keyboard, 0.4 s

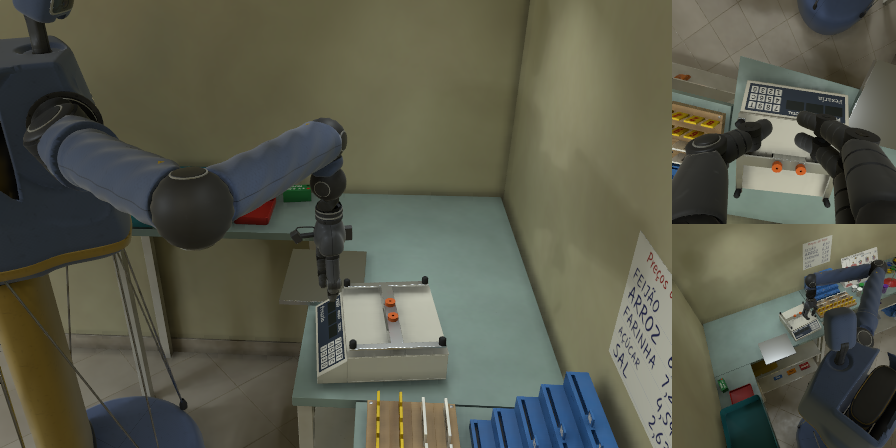R -19 835 1195, 1 100 0, -13 0 99, 29, tips 0 -26 177, 15 25 178, -15 25 178. Base. Camera 1048, 0 49 87, 100 1 0

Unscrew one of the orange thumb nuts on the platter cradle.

B 61 -41 3.8
